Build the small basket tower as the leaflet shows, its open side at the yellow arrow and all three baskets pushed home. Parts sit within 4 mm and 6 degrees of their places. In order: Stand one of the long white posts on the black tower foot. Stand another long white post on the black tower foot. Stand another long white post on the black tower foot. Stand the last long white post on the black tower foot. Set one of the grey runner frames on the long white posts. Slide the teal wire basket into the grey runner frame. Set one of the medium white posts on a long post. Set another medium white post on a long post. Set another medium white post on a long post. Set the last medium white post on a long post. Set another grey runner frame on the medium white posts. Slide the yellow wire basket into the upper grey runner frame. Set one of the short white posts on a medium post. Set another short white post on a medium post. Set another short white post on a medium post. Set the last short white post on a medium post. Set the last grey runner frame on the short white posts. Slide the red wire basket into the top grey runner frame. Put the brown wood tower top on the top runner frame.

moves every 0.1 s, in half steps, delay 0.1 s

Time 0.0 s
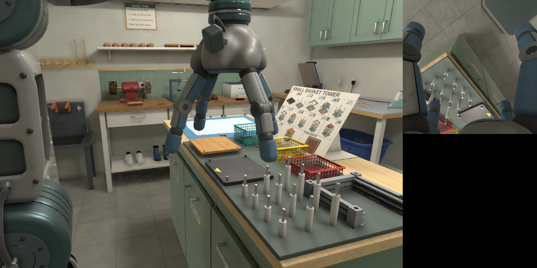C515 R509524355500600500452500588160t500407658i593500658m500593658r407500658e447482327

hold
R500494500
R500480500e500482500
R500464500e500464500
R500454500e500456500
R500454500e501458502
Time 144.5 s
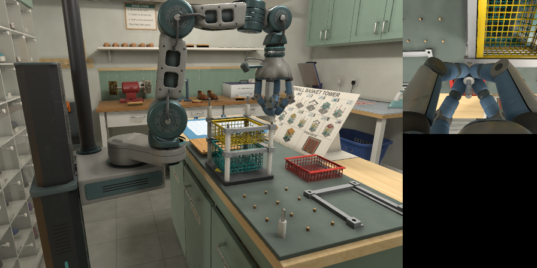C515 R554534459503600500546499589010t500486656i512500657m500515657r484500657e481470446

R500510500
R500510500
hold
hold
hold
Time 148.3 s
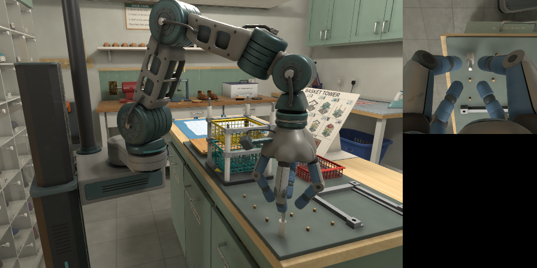C515 R543568382501600500546500589040t500471658i530500657m500529657r471500657e485476416

R500522500
R498544501t500506500i496500500r504500500
R500554500t500506500i496500500m500495500r505500500
R500552500t500506500i496500500m500495500
R498542501t500506500i496500500r505500500e511512486
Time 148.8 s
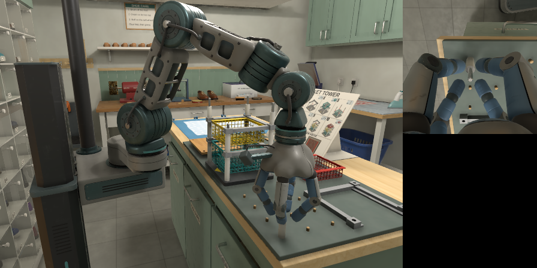C515 R543577382500600500546500589026t500478658i525500657m500524657r476500657e488478414

R500530500500500500500t500506500i496500500m500495500r505500500
R500516500t500506500i496500500m500495500r505500500
Rt500506499i496500500m500495500r505500500
Rt500506499i496500500m500495500r505500500
Rt500500499i496500500m500501500r505500500
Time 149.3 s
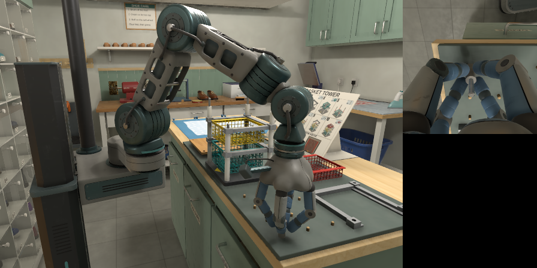C515 R543582382500600500546500589013t500486658i519500657m500518658r483500657e490479412

R500498500i496500500m500500499r505500500
R500488500i495500500r500500499
R500474500t500504498i496500498m500493497r504500497
R500458503t500509496i489500494m500486494r512500493
R498446507t500511495i486500491m500483492r517500491
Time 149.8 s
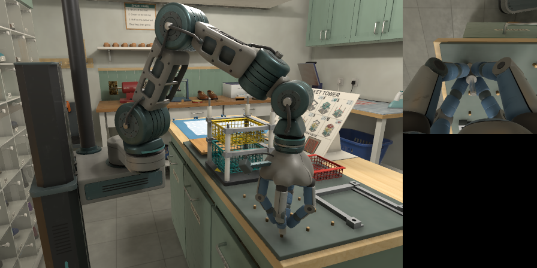C515 R543579382500600500546500589012t500486657i516500658m500518657r485500657e489479413

R492436525r516500492
R483430545
R475428564t500511495i485500492m500482491r517500491
R473432574t500512494i483500491m500480490r519500490
R471436578t500513493i481500489m500478488r521500488
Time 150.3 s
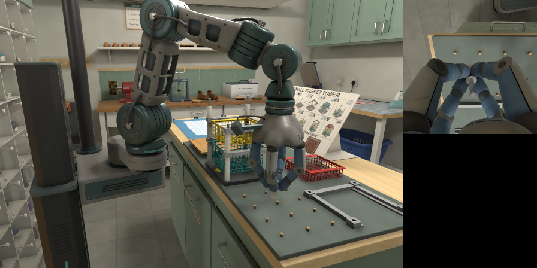C515 R539561392501600500546500589010t500488657i515500657m500517657r486500657e479473421

R469438582
R469442585r520500488
R467444586e443496528
R468446588
R467448586
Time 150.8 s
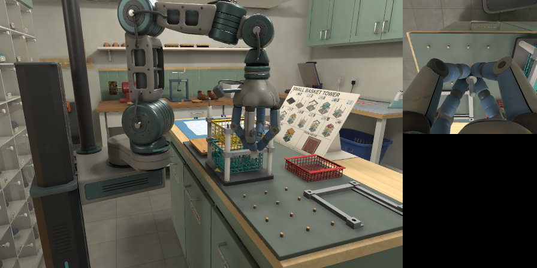C515 R531545415501600499546500589009t500488657i515500657m500516657r486500657e463469432

R468450588
R468452588
R471458581
R473464574
R478472562
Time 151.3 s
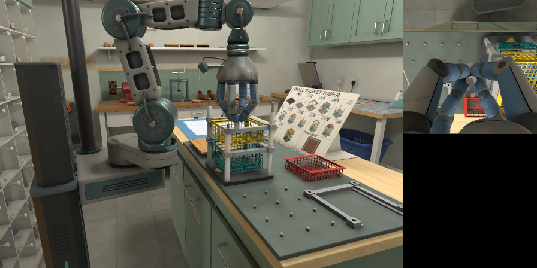C515 R522532437501600500546500589009t500488657i515500657m500516657r486500657e451471437

R482480551
R488490536e500500487
R492496525e505498481
R495498512i482500490m500478487e503498487
Rt500509495i488500494m501484491r514500492e502496499
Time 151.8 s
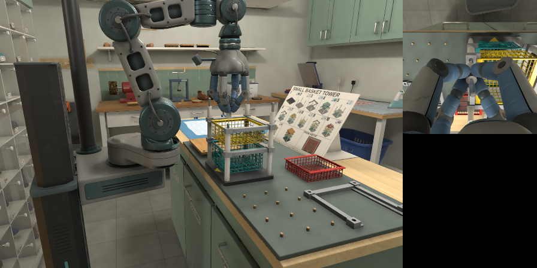C515 R519529447500600500546500589009t500488657i515500657m500516657r486500657e448473435

hold
hold
R499506498t500510495
R499514498500500497500
R500516500
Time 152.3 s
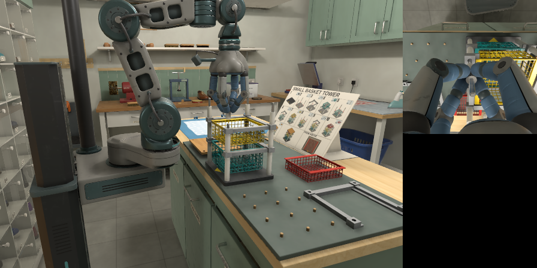C515 R518530448500600500546500589010t500488657i515500657m500517657r486500657e448473434

R500516500
R500516500501500502500
R500516500
R500514500
R500514500502500499500
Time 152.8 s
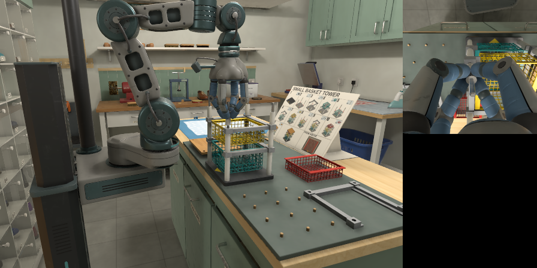C515 R518534448501600501546499589010t500488657i515500657m500517657r486500657e447473435

R500512500
R499508498
R500504500
Rm501482491r515500492
Rt500512493i486500492m501480489r517500490
Rt500513492i484500491m501478487r519500489
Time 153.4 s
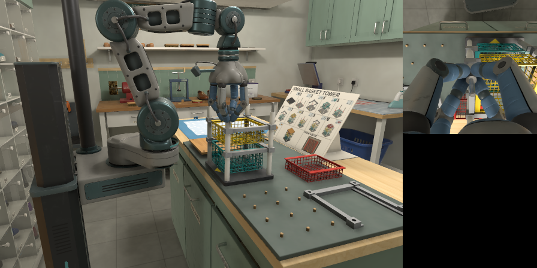C515 R518536447501600501546498589010t500488657i515500657m500516657r486500657e447473434

Rt500511495i487500494m501483491r515500492
Rt500503498i496500498m500494497r505500497
R500500500t500499500i501500500m500501500r499500500
Rt500497500i503500500m500503500r497500500
Rt500495500i505500500m500505500r495500500
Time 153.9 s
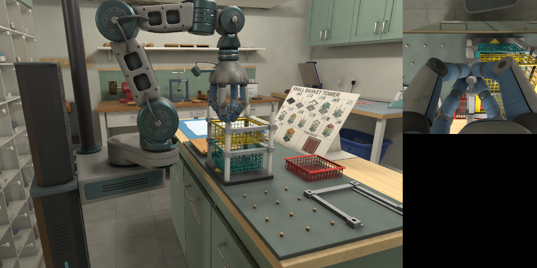C515 R518536447501600501546498589013t500486657i517500657m500518657r485500657e447473434

Rt500482500i518500500m500517500r482500500
R500496500t500477500i522500500m500522500r476500500
R500480500t500480500i518500500m500517500r481500500
R500460500497500500500
R500438500499500496500t500496501e495502491
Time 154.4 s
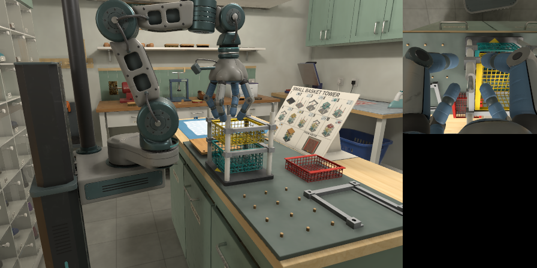C515 R518533447501600501546498589057t500462657i538500657m500538658r462500657e447473435

R502426499501498489500i501500500e492502484
R515444483502488483500
R533474468499476480500
R545502463498470478500
R545518460497470477500
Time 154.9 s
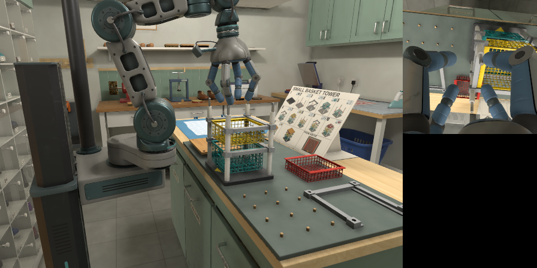C515 R524521443514599502535493594061t500460658i540500657m500540658r460500657e445473433

R547526459495470478500
R551530461493468482500
R555536460491466489500
R556540462489464493500
R560544466489464496500
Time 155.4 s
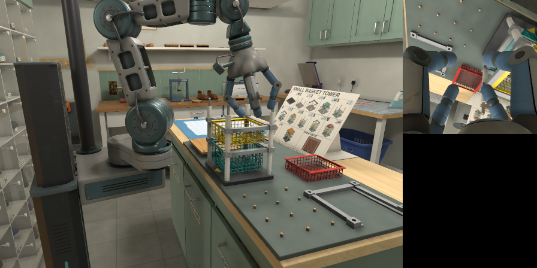C515 R537528433527596503504495600061t500460658i540500657m500540658r460500657e447471435

R561544471490464498500
R562546475490464498500
R563548479490464498500
R564550487487464497500
R565550491487464497500
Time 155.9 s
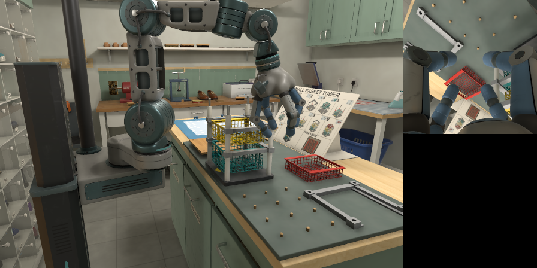C515 R554541426527596504471504596061t500460658i540500657m500540658r460500657e463469433

R566550498490462498500
R568552501490462498500
R569554506489464499500
R569554511488466502500
R564550515492466509500
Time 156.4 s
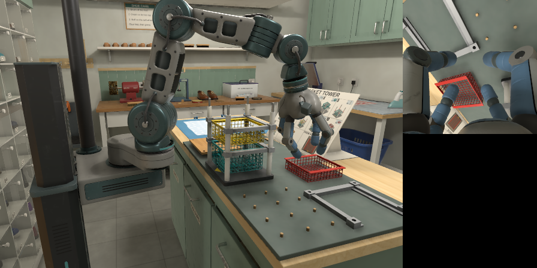C515 R571554426526597504440512579061t500460658i540500657m500540658r460500657e483472432

R561548518493468516500
R558546517494470521500
R556546518495472522500
R551544518496474521500
R547542516497476518500
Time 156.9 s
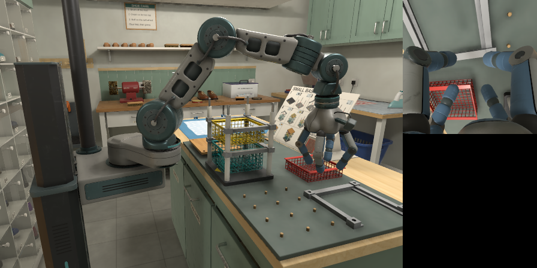C515 R587567430507600504419503558061t500460658i540500657m500540658r460500657e510483434

R541538516497480513500
R534536513499482506500
R525530508500488500500
R517524505499492498500
R508512504
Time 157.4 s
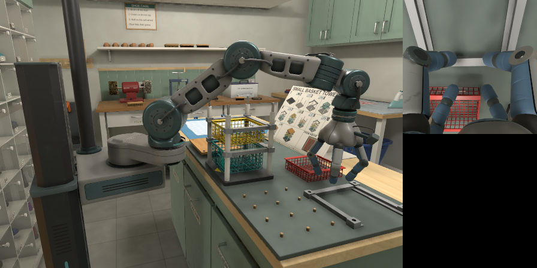C515 R595576433498600504410497544061t500460658i540500657m500540658r460500657e526496437

hold
hold
R499500498
R500502500t500506500i496500500m500495500r505500500
R500514500
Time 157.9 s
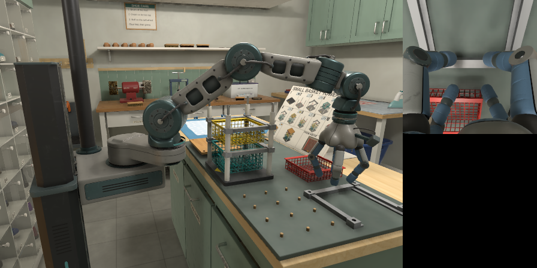C515 R596577433499600503410497543061t500460658i540500657m500540658r460500657e527497438

R500528500t500506500i496500500m500495500r505500500
R500538500t500504500i496500500m500495500r505500500
R500538500t500502500i499500500m500498500r501500500
R500532500t500506498i493500498m500493498r507500498
R498524501t500500499i498500500m500499500r501500500
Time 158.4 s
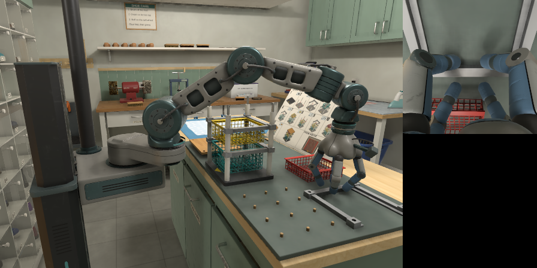C515 R596585433499600503410497544046t500468658i534500657m500533657r467500657e528499437

Rt500499500
R500502500
Ri501500501
Rt500497501
Rt500502501i497500501m500495500r504500500
Rt500503501
Rt500504500i496500500r505500500
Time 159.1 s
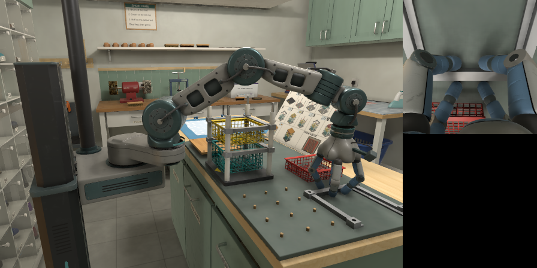C515 R596587433499600503410498544041t500470657i531500657m500530657r470500657e528500437

Rt500505500i495500500m500495500r505500500
Rt500506500i495500500m500495500r504500500
Rt500505500i495500500m500501500r499500500
Rt500505500i494500500m500501500r499500500
Rt500500499i494500500m500502500
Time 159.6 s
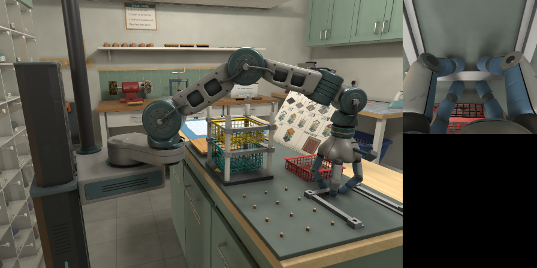C515 R596587433499600503410498544031t500476658i528500658m500526658r473500657e528500437

Ri493500500
Rt500499500i493500499
Ri492500499
Rt500499501i491500499
Rt500499500
Ri490500498
R501508507i489500498
Ri489500498
Rt500510496i481500491m500486494r514500494
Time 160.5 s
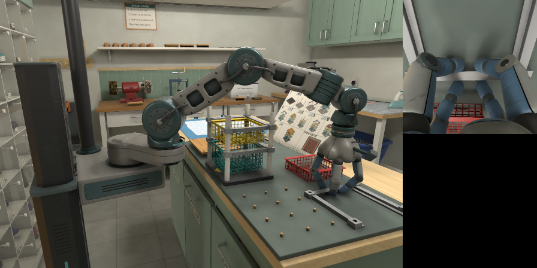C515 R596587432499600502410498544033t500475658i523500660m500527658r473500658e528500437

Rt500519491i468500481m500472486r528500486
Rt500524486i459500470m500463477r537500477
Rt500520488r534500479
R501506504t500518490
R501502504i462500472m500470481
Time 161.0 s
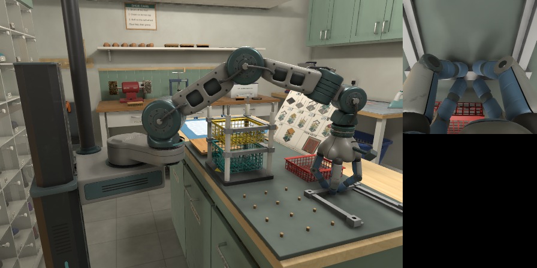C515 R596586433499600503410498544018t500483654i519500659m500520655r480500654e528500437

R501494504
R501480504
R501468502
R500466500
R500470500
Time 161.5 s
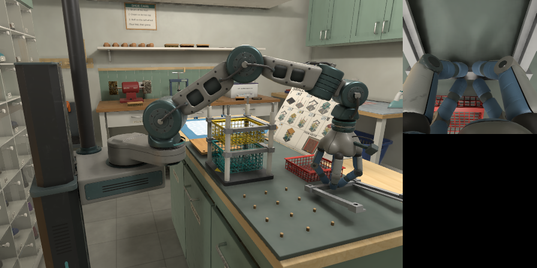C515 R596582434499600504410497543018t500483654i518500658m500520655r480500655e528499438

R499482498
R499494498
hold
hold
R502508499506500501500
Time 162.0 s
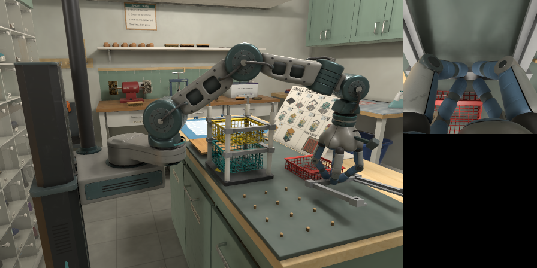C515 R596579433499600504410497543018t500483654i518500658m500520655r480500655e527497438

R500516497511500501500
R501524494514500501500
R502526496517500502500
R500522497514500501500
R500516497511500501500
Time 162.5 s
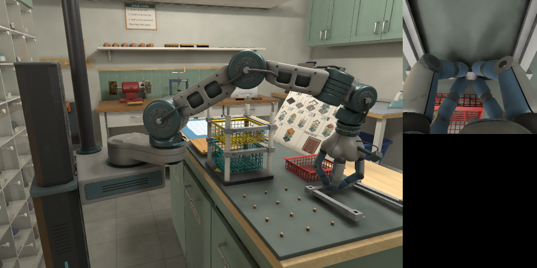C515 R596584433497599515410491543018t500483654i518500658m500520655r480500655e529502433

R499510498
R500508500
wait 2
Rt500517490i463500473r529500480
Rt500509495i474500483m500479488r520500488
Rt500495501i497500495m500499498r501500498
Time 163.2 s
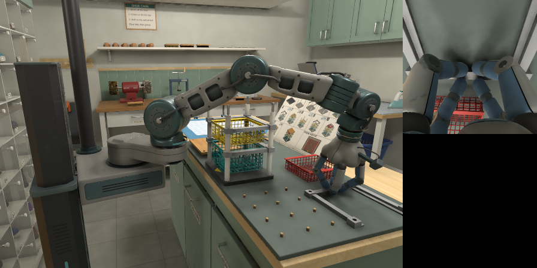C515 R596586433497598518410489543018t500483654i518500658m500520655r480500655e531505430

Rt500484503i514500499m500513502r487500502
Rt500482504i517500500m500516503r484500503
Rt500485503i518500501m500517503r483500503
Rt500494501i509500501m500509502r492500501
Rt500499500i507500501m500502500r498500500
